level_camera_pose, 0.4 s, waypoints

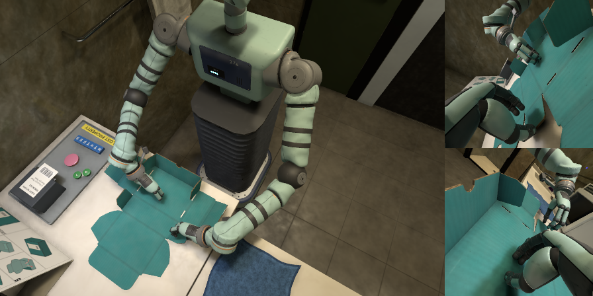R -269 923 333, 1 100 -1, 71 -1 -71, 22, tips 13 24 103, 18 58 105, 3 58 105. L -155 902 169, -37 92 -11, 87 30 -39, 28, tips 15 -20 105, 17 -60 105, 3 -61 105. Base. Camera 1757, -2 87 49, 100 2 0
R433731333501600499571499429022t500500500i500500500m500500500 L461726292463592489587530461028t500500500i500500500m500500500 B500500500

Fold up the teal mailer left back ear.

R432733334500600500571500429028t500496501i500501500m500501501 L454720297464593489587530461028t498501499
